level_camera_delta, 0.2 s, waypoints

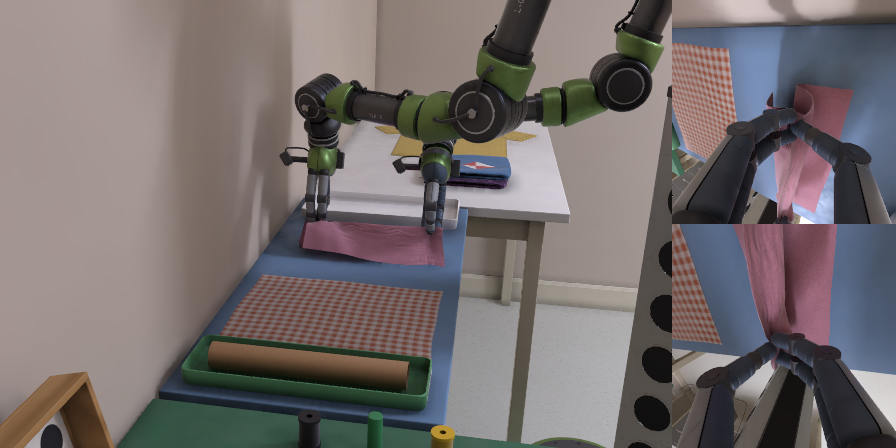R 190 524 1417, -7 95 -31, 20 32 93, 0, tips 0 -17 143, 12 -5 144, -12 -4 144. L -30 517 1438, -8 92 -38, 19 39 90, 0, tips 0 16 142, 12 5 144, -12 8 142. Base. Camera 1365, 0 34 94, 100 -1 0

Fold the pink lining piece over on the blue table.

R510520530496500501500t500511496i500491494m500490495 L505520530496500501500t500490496i500509495m500504497 B500500500
